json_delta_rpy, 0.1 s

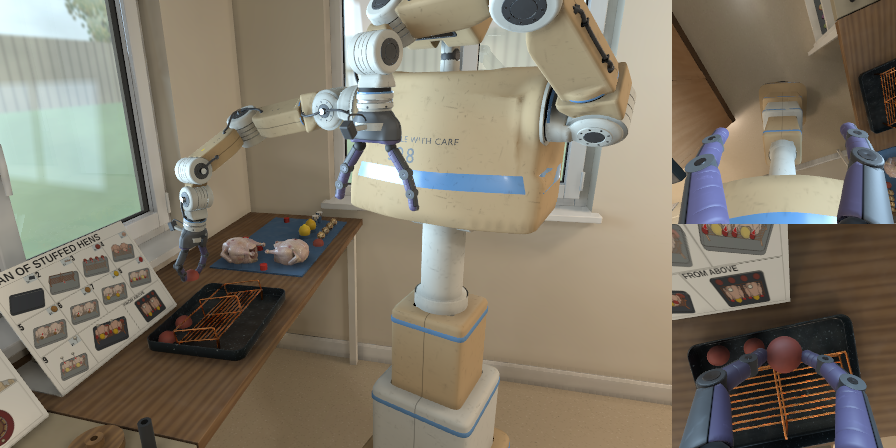R 232 -659 132, 4 -24 -97, -99 -15 -1, 37, tips 0 -27 146, 0 27 146. L 283 -21 453, 0 0 -100, 0 -100 0, 126, tips 0 75 146, 0 -74 147. Base. Camera 936 369 659, -77 -56 -32, -58 81 -3

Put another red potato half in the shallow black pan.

{"right": {"position": {"x": -1.9, "y": 0.0, "z": -9.2}, "grip": 0.17}, "left": {"position": {"x": 0.4, "y": 0.3, "z": -0.1}}}
